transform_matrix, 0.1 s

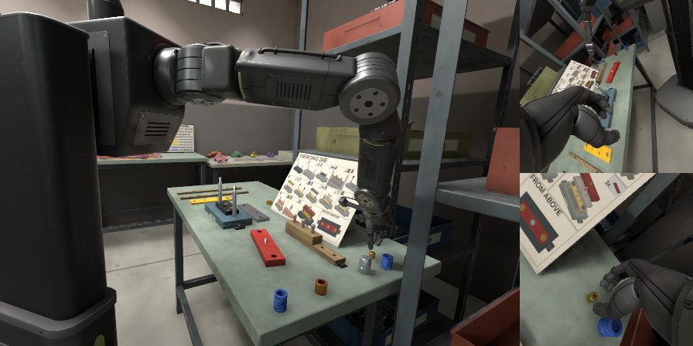R 373 -603 48, 0 0 -100, 89 -46 0, 28, tips 13 19 105, 20 60 106, 6 60 106, -8 34 56, -18 33 50. L 421 259 312, 3 -1 -100, 8 100 -1, 28, tips 13 -19 104, 21 -59 106, 5 -60 106, -8 -34 56, -18 -33 50. Base. Camera -387 -474 372, 94 29 -18, 30 -95 4
right matrix: 0.462 0.887 -0.002 0.373 0.887 -0.462 0.001 -0.603 0.000 -0.002 -1.000 0.048; gripper: 0.028; thumb: 0.013 0.019 0.105; index: 0.020 0.060 0.106; middle: 0.006 0.060 0.106; ring: -0.008 0.034 0.056; little: -0.018 0.033 0.050
left matrix: -0.996 0.080 0.026 0.421 0.080 0.997 -0.009 0.259 -0.027 -0.007 -1.000 0.312; gripper: 0.028; thumb: 0.013 -0.019 0.104; index: 0.021 -0.059 0.106; middle: 0.005 -0.060 0.106; ring: -0.008 -0.034 0.056; little: -0.018 -0.033 0.050
base: 0.000 0.000 0.000

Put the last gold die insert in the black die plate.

right matrix: 0.462 0.887 -0.002 0.375 0.887 -0.462 0.000 -0.604 -0.001 -0.002 -1.000 0.044
left matrix: -0.996 0.081 0.025 0.421 0.080 0.997 -0.010 0.259 -0.026 -0.008 -1.000 0.312; thumb: 0.012 -0.019 0.104; ring: -0.008 -0.034 0.055; little: -0.017 -0.033 0.049
